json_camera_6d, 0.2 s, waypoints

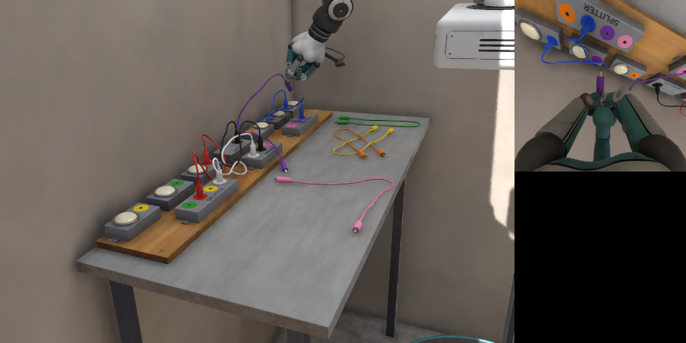R 94 -268 1418, -46 68 57, -78 0 -63, 19, tips 0 23 112, -6 5 128, 2 7 144, 16 -17 83, -8 -1 145. Base. Camera 473, -5 -92 -38
{"arm": {"position": [0.094, -0.268, 1.418], "rotation": [0.424, 0.737, -0.527, -0.779, 0.001, -0.627], "gripper": 0.019, "thumb": [0.000, 0.023, 0.112], "index": [-0.006, 0.005, 0.128], "middle": [0.002, 0.007, 0.144], "ring": [0.016, -0.017, 0.083], "little": [-0.008, -0.001, 0.145]}, "base": [0.000, 0.000, 0.000]}

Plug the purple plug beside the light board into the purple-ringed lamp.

{"arm": {"position": [0.105, -0.252, 1.408], "rotation": [0.656, 0.629, -0.416, -0.684, 0.264, -0.680], "gripper": 0.022, "thumb": [0.000, 0.027, 0.105], "index": [-0.016, 0.005, 0.118], "middle": [-0.009, -0.001, 0.136], "ring": [0.012, -0.017, 0.093], "little": [0.003, 0.006, 0.137]}, "base": [0.000, 0.000, 0.000]}
